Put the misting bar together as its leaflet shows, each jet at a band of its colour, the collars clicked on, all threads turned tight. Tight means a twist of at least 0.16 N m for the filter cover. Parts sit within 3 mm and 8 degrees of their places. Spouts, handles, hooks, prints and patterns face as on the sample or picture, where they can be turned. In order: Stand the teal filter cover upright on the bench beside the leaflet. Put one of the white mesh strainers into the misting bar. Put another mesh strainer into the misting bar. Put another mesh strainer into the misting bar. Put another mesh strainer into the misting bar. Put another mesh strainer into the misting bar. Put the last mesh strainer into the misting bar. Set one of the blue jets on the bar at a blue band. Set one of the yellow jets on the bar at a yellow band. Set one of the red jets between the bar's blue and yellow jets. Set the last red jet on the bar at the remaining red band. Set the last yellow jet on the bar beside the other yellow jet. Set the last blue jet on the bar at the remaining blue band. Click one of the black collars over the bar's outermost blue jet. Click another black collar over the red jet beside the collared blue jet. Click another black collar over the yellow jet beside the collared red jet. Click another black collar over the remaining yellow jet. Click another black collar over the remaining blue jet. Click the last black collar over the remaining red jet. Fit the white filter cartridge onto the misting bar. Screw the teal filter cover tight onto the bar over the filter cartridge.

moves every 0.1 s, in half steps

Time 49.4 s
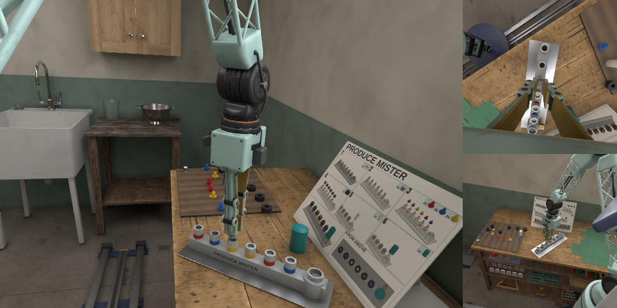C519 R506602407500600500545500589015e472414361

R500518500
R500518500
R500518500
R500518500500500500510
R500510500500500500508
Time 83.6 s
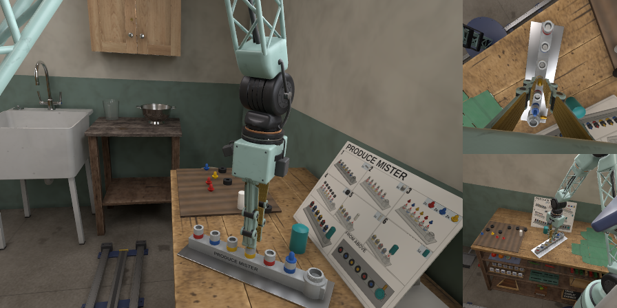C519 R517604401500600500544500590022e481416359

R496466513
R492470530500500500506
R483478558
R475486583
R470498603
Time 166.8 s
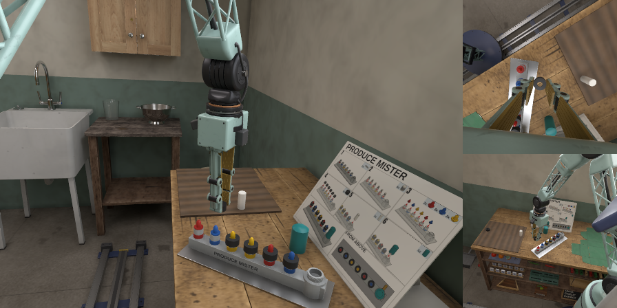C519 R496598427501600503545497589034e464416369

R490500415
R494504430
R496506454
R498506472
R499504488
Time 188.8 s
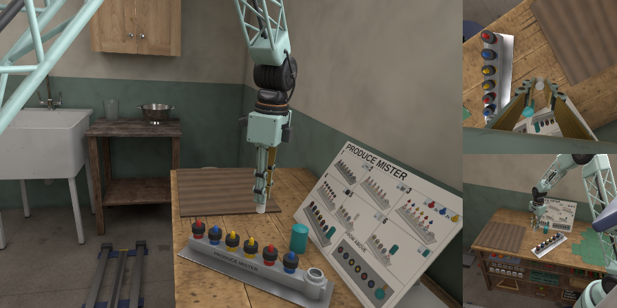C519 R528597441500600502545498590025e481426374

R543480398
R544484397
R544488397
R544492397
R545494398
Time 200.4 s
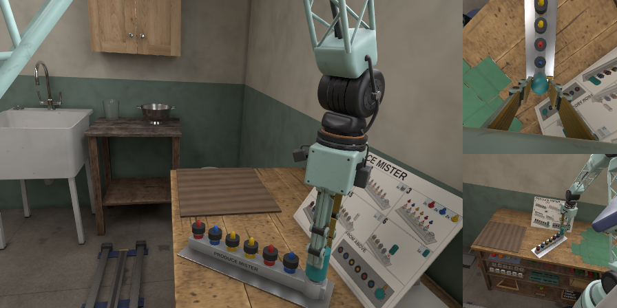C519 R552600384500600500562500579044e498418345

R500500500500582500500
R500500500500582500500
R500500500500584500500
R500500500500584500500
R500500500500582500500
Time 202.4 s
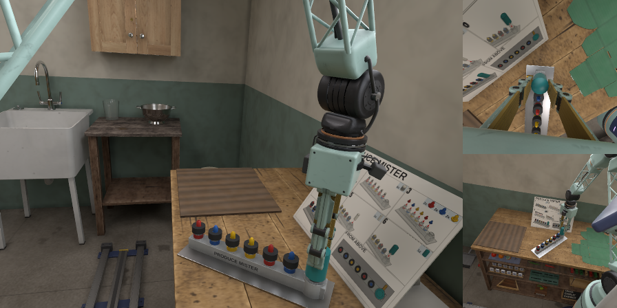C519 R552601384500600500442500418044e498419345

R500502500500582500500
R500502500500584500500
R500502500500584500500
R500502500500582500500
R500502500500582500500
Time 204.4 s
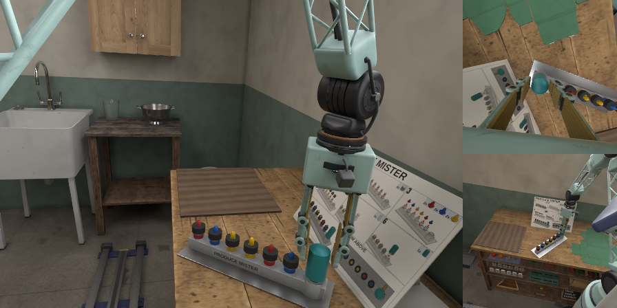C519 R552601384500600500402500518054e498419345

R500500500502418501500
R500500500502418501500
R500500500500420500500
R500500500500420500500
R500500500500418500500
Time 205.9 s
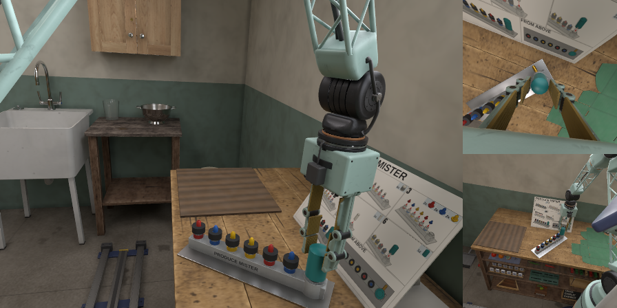C519 R552601384499600500550500414054e499419345

R500500500500420500500
R500500500500420500500
R500500500500418500500
R500500500500418500500
R500500500500420500500
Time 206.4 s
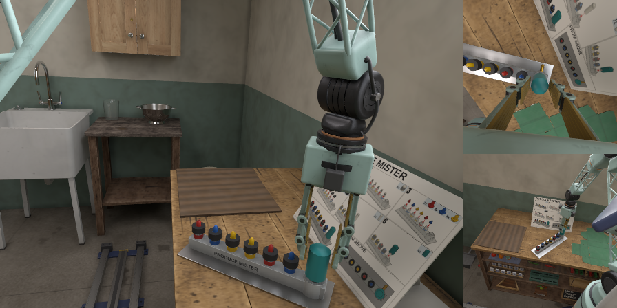C519 R552601384500600500596500472054e498419345

R500500500500420500500
R500500500500420500500
R500500500500418500500
R500500500500418500500
R500500500500424500500
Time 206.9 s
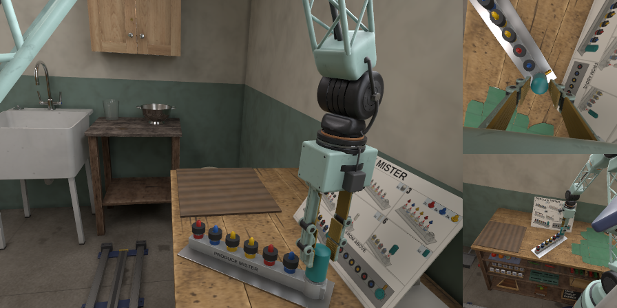C519 R552601384500600500589500545054e498419345

R500500500500436500500
R500500500500452500483
R500500500500476500500
R500500500
hold
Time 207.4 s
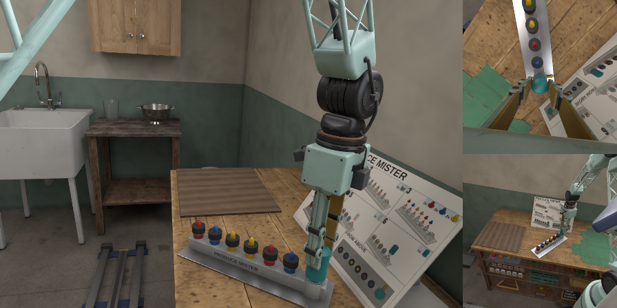C519 R552601384500600500567500574044e498419345

hold
hold
hold
R500500500500520500490
R500500500500542500500
R500500500500562500500
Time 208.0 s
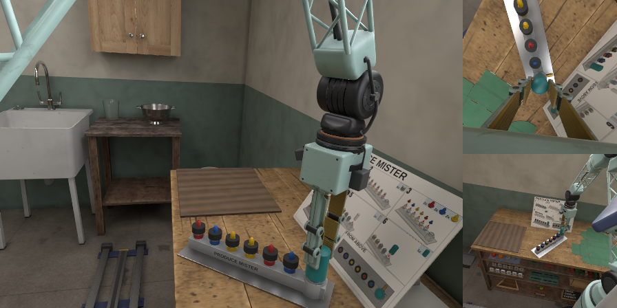C519 R552601384500600500578500563044e498419345

R500500500500574500500
R500500500500580500500
R500500500501582498500
R500500500501582498500
R500502500501580498500
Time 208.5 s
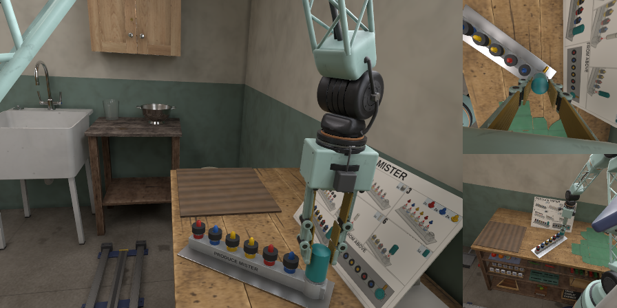C519 R552601384500600500600500495044e498419345

R500502500501580498500
R500502500501582498500
R500502500501582498500
R500502500501580498500
R500502500500580500500
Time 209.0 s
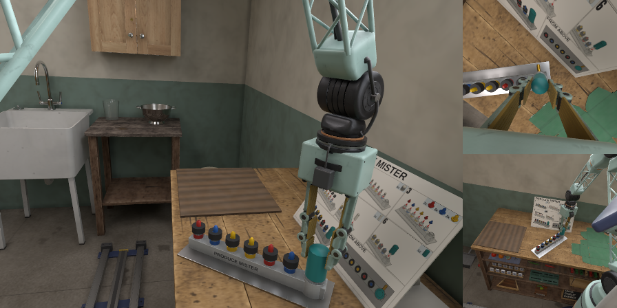C519 R552601384500600500569500428044e498419345

R500502500500580500500
R500502500499582497500
R500502500498582499500
R500502500500580500500
R502502501500580500500
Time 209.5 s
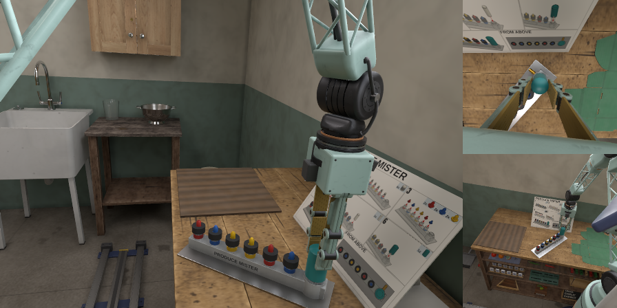C519 R552601384500600500501500400044e498419345

R502502501500582500500
R500502500500582500500
R500502500500580500500
R500502500500580500500
R500502500500582500500
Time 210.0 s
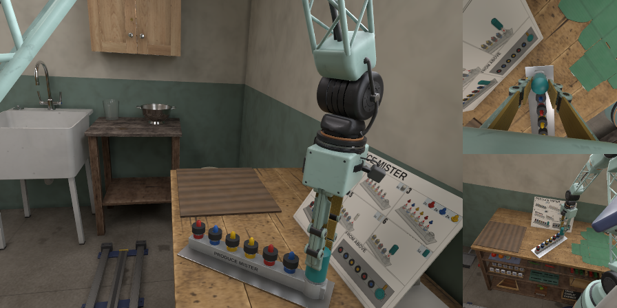C519 R552601384500600500433500426044e498419345

R500502500500582500500
R500502500500580500500
R500502500500580500500
R500502500500582500500
R500502500500582500500
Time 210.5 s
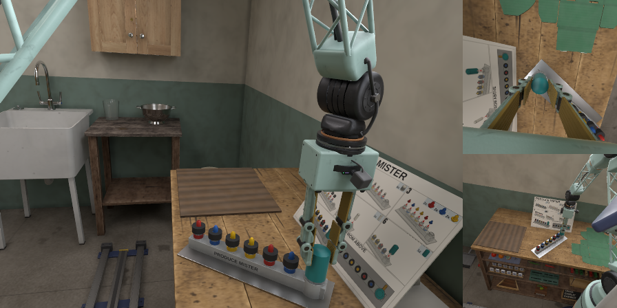C519 R552601384500600500400500493044e499419345

R500502500500582500500
R500502500500582500500
R500502500500576500500
R500502500500564500500
R500502500500542500510
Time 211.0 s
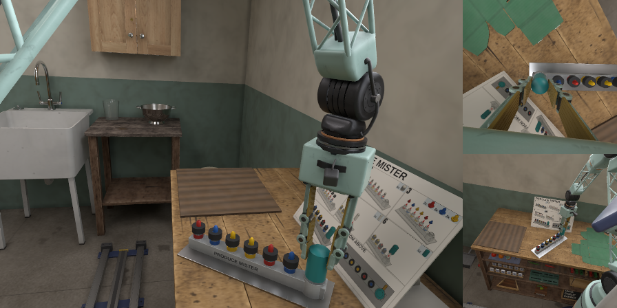C519 R552601384500600500419500559044e499419345

R500502500500518500500
hold
hold
R500498500500488500500
R500500500500470500500
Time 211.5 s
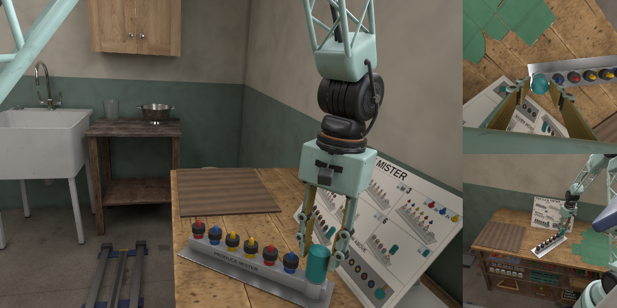C519 R552602384500600500423500563054e499419345

R500500500500448500500
R500500500500430500500
R500500500500422500500
R500500500500420500500
R500500500500418500500
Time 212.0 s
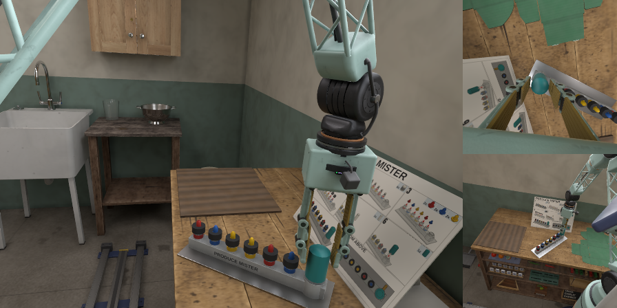C519 R552602384500600500400500506054e499419345

R500500500500418500500
R500500500500418500500
R500500500500418500500
R500500500500420500500
R500500500500420500500
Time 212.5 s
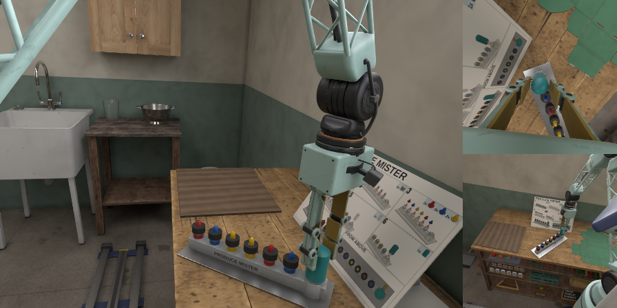C519 R552602384500600500423500436054e499419345

R500500500500418500500
R500500500500418500500
R500500500500420500500
R500500500498420499500
R500500500498418499500
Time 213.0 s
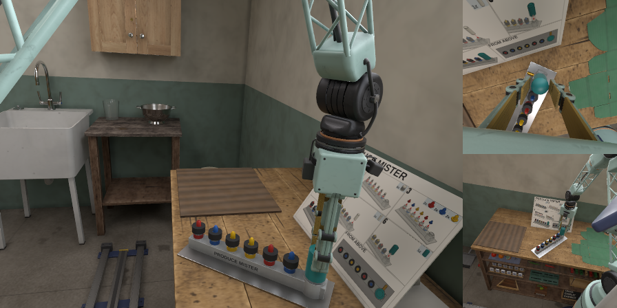C519 R552602384501600500488500401054e498419345

R500500500500418500500
R501500498499420502500
R501500498500420500500
R502500501500418500500
R500500500500418500500
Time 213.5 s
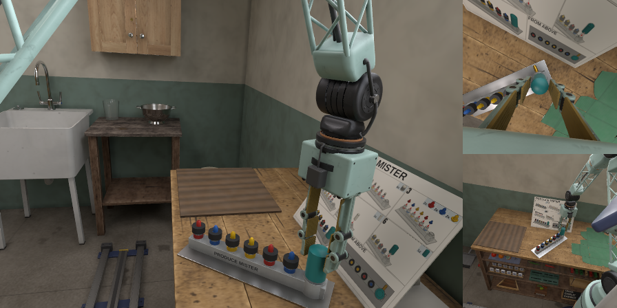C519 R552602384501600500560500420054e499419345

R499500502500420500500
R500500500500420500500
R500500500500418500500
R500500500500418500500
R500500500500420500500
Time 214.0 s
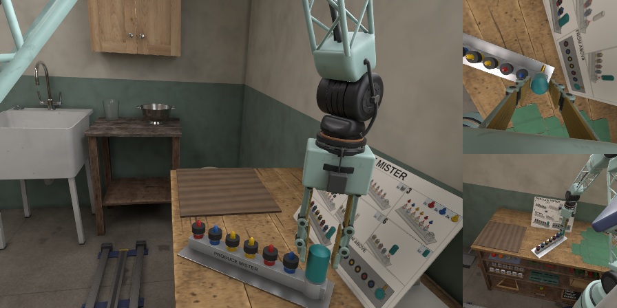C519 R552602384500600500599500483054e499419345

R500500500500420500500
R500500500500418500500
R500500500500418500500
R500500500500420500500
R500500500500432500500
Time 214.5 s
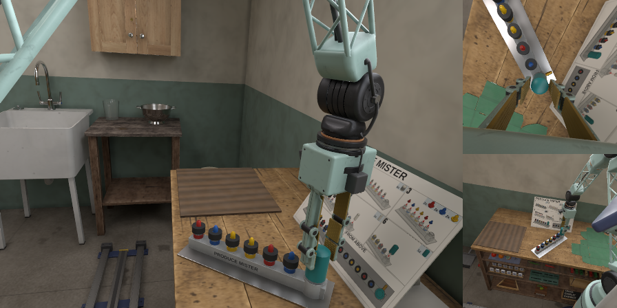C519 R552602384500600500583500555054e499419345

R500500500498446499483
R500500500498470499500
R500500500500490500500
hold
hold
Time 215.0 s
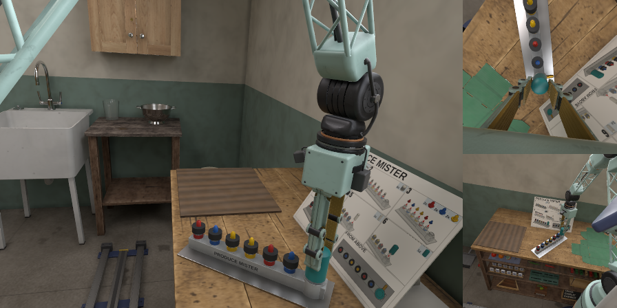C519 R552602384500600500566500575045e499419345

hold
hold
R500500500500522500490
R500500500500544500500
R500500500500562500500
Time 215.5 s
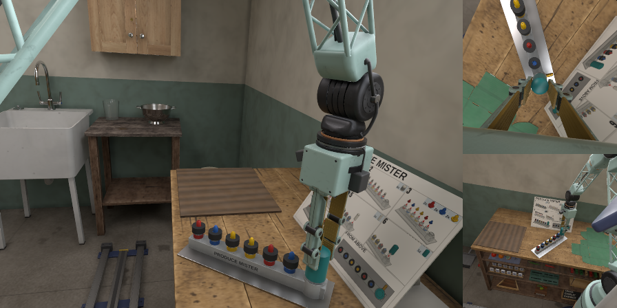C519 R552602384500600500581500559044e499419345

R500500500500574500500
R500500500500580500500
R500500500500582500500
R500500500500582500500
R500500500500582500500
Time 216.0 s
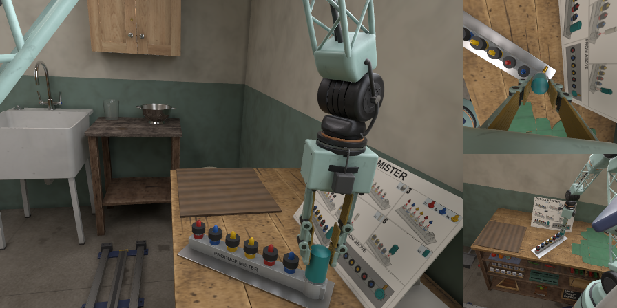C519 R552602384500600500599500488044e499419345

R500500500500582500500
R500500500500582500500
R500500500500580500500
R500500500500580500500
R500500500500582500500
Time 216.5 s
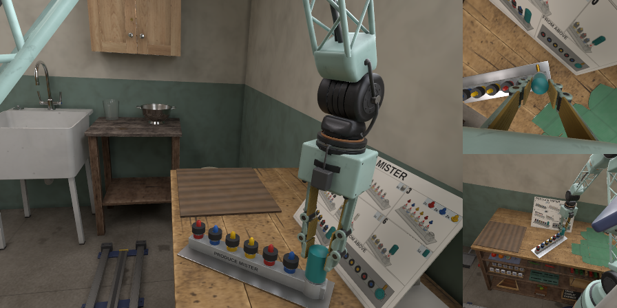C519 R552602384500600500564500423044e499419345

R500500500500582500500
R500500500500582500500
R500500500500582500500
R500500500500580500500
R500500500500580500500
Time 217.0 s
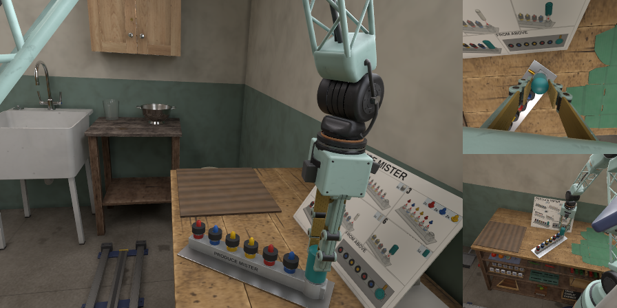C519 R552602384500600500494500400044e499419345

R500500500500582500500
R500500500500582500500
R500502500499582502500
R500502500499582502500
R500502500500580500500
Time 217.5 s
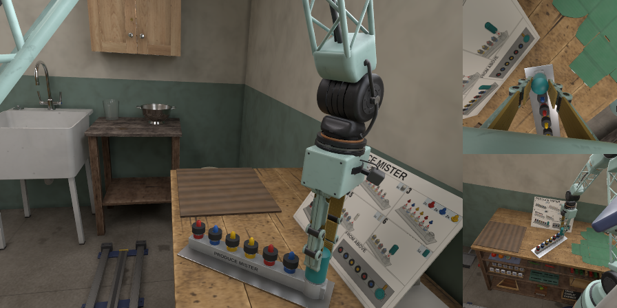C519 R552602384500600500427500432044e499419345

R500502500499580502500
R500502500499582502500
R500502500500582500500
R500502500500582500500
R500502500500580500500
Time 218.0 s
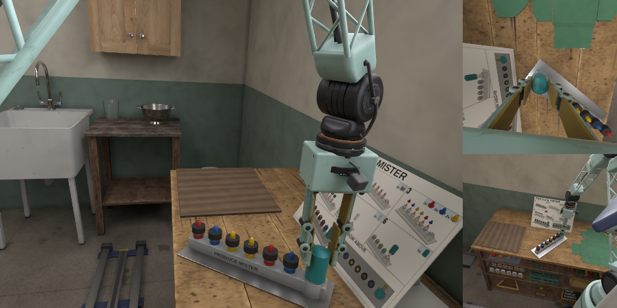C519 R552602384500600500400500501044e499419345

R500502500500580500500
R500502500500582500500
R500502500500576500500
R500502500500562500500
R500502500500544500510
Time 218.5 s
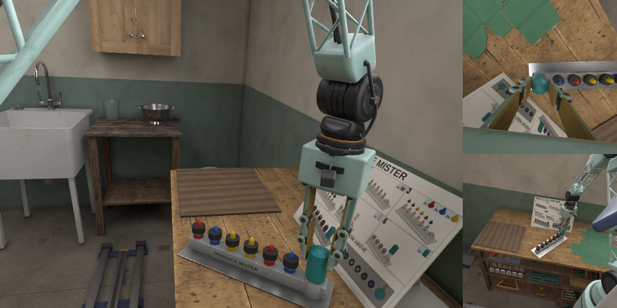C519 R552602384500600500422500562044e499419346

R500502500500522500500
hold
hold
hold
hold
R500498500500490500500
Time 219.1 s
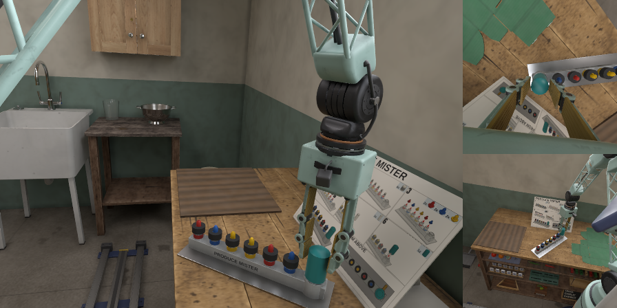C519 R552602384500600500425500567054e499420346

R500498500500472500500
R500500500500450500500
R500502500500432500500
R500500500500422500500
R500500500500420500500
